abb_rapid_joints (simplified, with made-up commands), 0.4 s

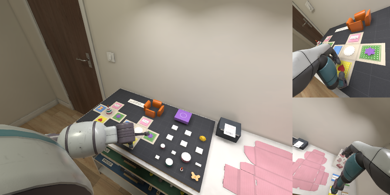R joints 80 70 -32 111 -107 94 -150, 631 -441 534, 0 0 -100, 100 0 0, 119, tips 21 -14 152, 30 130 154, 6 130 155. L joints 2 58 -15 126 11 -89 93, 461 446 22, 0 1 -100, -59 -81 -1, 19, tips 24 -30 133, 26 -84 135, 8 -55 85. Torso joints 532. Base. Head 39 37. Camera 141 55 723, 62 51 -60, 63 -77 0
T_ROB_R: MoveAbsJ [80.4,69.9,-31.8,110.6,-107.0,94.5,-150.0], v10, fine, tool0;
T_ROB_R: g_MoveTo 119.0;
T_ROB_R: Set_thumb [21.3,-13.6,151.9];
T_ROB_R: Set_index [29.9,129.6,153.6];
T_ROB_R: Set_middle [5.8,130.3,154.5];
T_ROB_L: MoveAbsJ [2.3,58.4,-15.0,126.5,11.0,-89.4,92.6], v10, fine, tool0;
T_ROB_L: g_MoveTo 19.4;
T_ROB_L: Set_thumb [24.5,-29.7,133.4];
T_ROB_L: Set_index [25.6,-83.6,135.4];
T_ROB_L: Set_middle [8.5,-55.2,85.4];
Set_torso [532.0];
Set_base [0.0,0.0,0.0];
Set_head [39.4,37.1];

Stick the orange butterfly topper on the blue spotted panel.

T_ROB_R: MoveAbsJ [80.5,69.9,-31.8,110.6,-107.0,94.5,-150.0], v10, fine, tool0;
T_ROB_R: Set_thumb [21.2,-13.5,151.9];
T_ROB_L: MoveAbsJ [1.7,57.4,-15.9,127.5,9.3,-90.2,93.2], v50, fine, tool0;
T_ROB_L: g_MoveTo 17.5;
T_ROB_L: Set_thumb [24.5,-31.6,132.9];
T_ROB_L: Set_index [25.5,-84.4,135.2];
T_ROB_L: Set_middle [8.5,-54.0,92.5];
Set_base [0.1,-0.1,0.0];
